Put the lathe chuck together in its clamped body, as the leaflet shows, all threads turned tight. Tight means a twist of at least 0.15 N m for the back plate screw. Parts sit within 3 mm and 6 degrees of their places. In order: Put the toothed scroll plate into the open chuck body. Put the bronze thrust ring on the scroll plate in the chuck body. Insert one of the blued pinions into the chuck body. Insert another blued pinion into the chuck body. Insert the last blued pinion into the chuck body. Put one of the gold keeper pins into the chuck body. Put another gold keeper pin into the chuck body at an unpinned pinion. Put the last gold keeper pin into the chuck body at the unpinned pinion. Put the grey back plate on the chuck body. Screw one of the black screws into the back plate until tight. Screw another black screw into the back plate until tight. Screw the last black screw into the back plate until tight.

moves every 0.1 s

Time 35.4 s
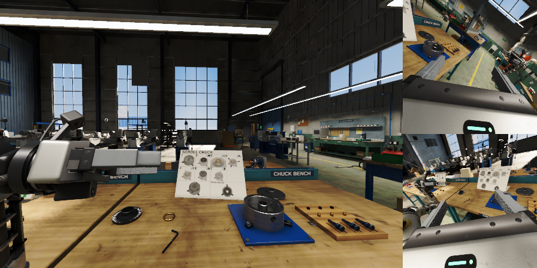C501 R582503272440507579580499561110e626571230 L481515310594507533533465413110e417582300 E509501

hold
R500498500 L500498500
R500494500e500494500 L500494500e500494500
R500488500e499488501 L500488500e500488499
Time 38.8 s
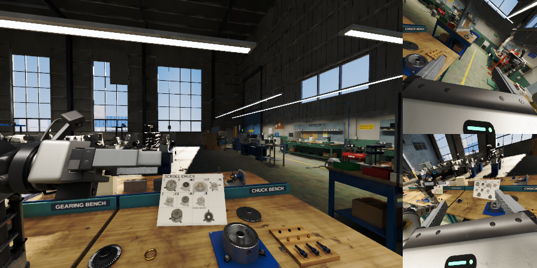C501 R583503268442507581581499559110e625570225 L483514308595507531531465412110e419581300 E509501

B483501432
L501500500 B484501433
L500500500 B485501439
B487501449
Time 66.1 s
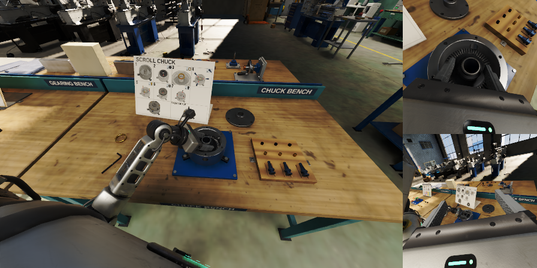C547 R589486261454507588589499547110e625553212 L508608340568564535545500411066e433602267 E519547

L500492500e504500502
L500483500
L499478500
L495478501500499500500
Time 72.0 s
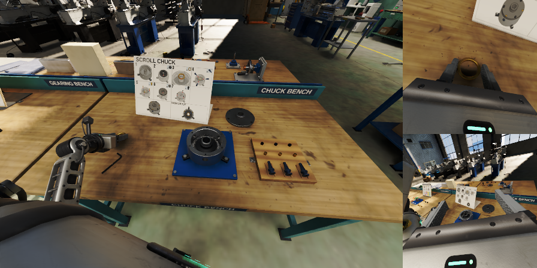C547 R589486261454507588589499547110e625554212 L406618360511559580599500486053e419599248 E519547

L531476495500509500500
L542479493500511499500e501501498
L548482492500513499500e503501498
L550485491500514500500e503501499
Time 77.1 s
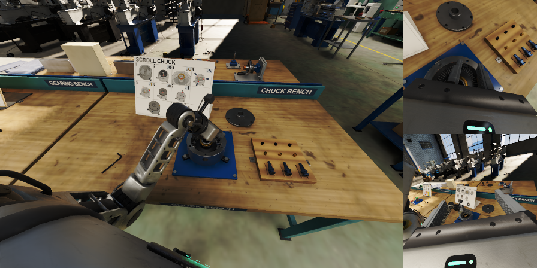C547 R589486261454507588589499546110e625554212 L522597343554573542561500421034e449601277 E519547

L544498494488481513500e523470559
L542501488486479513500e531463556
L542502483484477513500e548463538
L543501477483478511500e557465522
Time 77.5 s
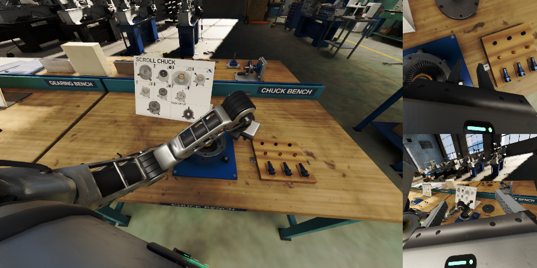C547 R589486261454507588589499546110e625554212 L541597337524590537584500445034e465587299 E519547

L543501472483479509500e555465512
L540503468482479508500e551465505
L538505465482479507500e545466499
L534508462483481505500e537473493
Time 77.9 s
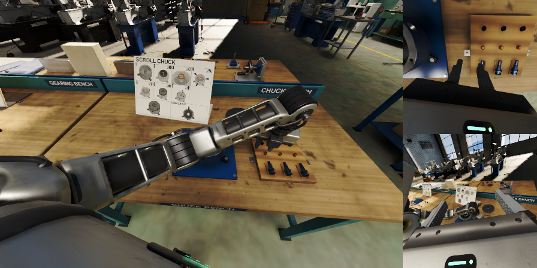C547 R589486261454507588589499546110e625554212 L558599322504599516597501474034e488571301 E519547

L528511461485483503500e527480492
L520514466488487501500e516487495
L513515473492491500500e508494497
L507515484495495500500e502499498
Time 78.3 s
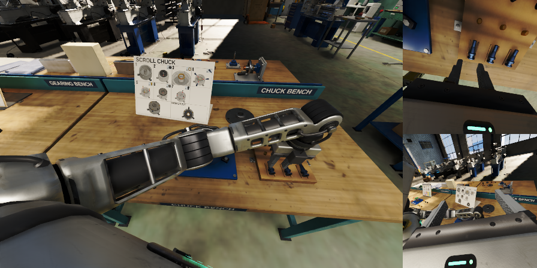C547 R589486261454507588589499546110e625554213 L566605309500600501600500491034e496565299 E519547

L503513494e499501500
L500508499e498501501
L500503500
hold
hold
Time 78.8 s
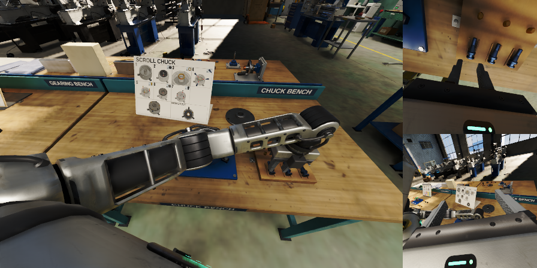C547 R589486261454507588589499546110e625554213 L567608308500600500600500492034e496565299 E519547

L500507500e498500502
L500515500e497500503
L500518501e497499504
L500517501e496499503
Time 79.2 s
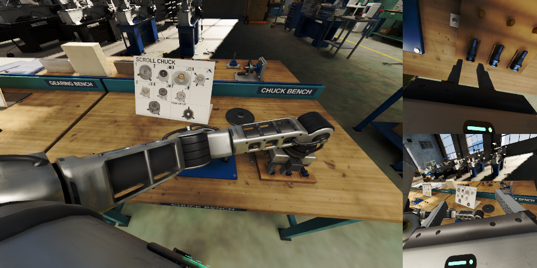C547 R589486261454507588589499546110e625554212 L567613308500600500600500492034e495565300 E519547

L500515501e498500501
L500511500500499500500
L500506500
hold
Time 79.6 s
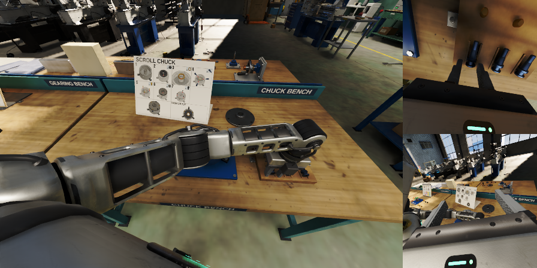C547 R589486261454507588589499546110e625554212 L567618308500600500600500493034e495565300 E519547

L500500500
L500500500500500500466
hold
hold
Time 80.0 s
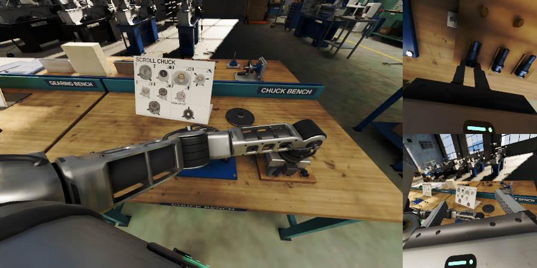C547 R589486261454507588589499546110e625554212 L567618308500600500600500493021e495565300 E519547

hold
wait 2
L500490500
L497479501500502500500e497490510
L487472507500507502500e491484518
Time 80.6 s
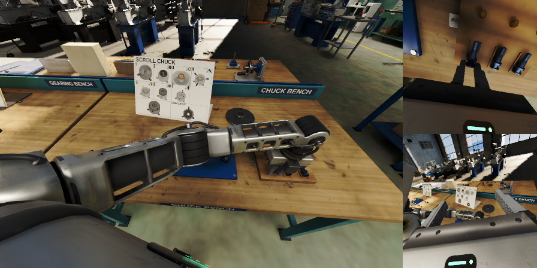C547 R589486261454507588589499547110e625554212 L566614308500600500600500492021e494563301 E519547

L476469513501513504500e484480524
L465473518501519507500e477478527
L458479522502522508500e471476529
L455485524503524509500e468475527
